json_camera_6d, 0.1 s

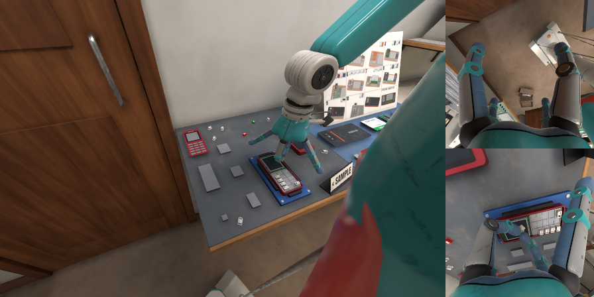R 158 25 437, -3 79 62, -60 48 -64, 2, tips 0 -7 111, 94 0 111, 0 9 111, -93 0 112. L -407 -55 6, 0 73 68, 71 -48 52, 126, tips 0 73 123, 73 0 123, 0 -73 123, -73 0 123. Base. Head -45 43. Camera 1163, 0 -73 -68
{"right": {"position": [0.158, 0.025, 0.437], "rotation": [0.802, 0.384, -0.457, -0.597, 0.482, -0.642], "gripper": 0.002, "thumb": [0.000, -0.007, 0.111], "index": [0.094, 0.000, 0.111], "middle": [0.000, 0.009, 0.111], "ring": [-0.093, 0.000, 0.112]}, "left": {"position": [-0.407, -0.055, 0.006], "rotation": [-0.706, -0.482, 0.519, 0.708, -0.483, 0.516], "gripper": 0.126, "thumb": [0.000, 0.073, 0.123], "index": [0.073, 0.000, 0.123], "middle": [0.000, -0.073, 0.123], "ring": [-0.073, 0.000, 0.123]}, "base": [0.000, 0.000, 0.000], "head": [-0.784, 0.751]}

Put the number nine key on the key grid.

{"right": {"position": [0.168, 0.041, 0.419], "rotation": [0.977, 0.112, -0.182, -0.213, 0.582, -0.785], "gripper": 0.000, "thumb": [0.000, -0.006, 0.110], "index": [0.094, 0.000, 0.111], "middle": [0.000, 0.007, 0.110], "ring": [-0.095, 0.000, 0.109]}, "left": {"position": [-0.407, -0.056, 0.006], "rotation": [-0.706, -0.482, 0.519, 0.708, -0.483, 0.516], "gripper": 0.126, "thumb": [0.000, 0.073, 0.123], "index": [0.073, 0.000, 0.123], "middle": [0.000, -0.073, 0.123], "ring": [-0.073, 0.000, 0.123]}, "base": [0.000, 0.000, 0.000], "head": [-0.784, 0.751]}
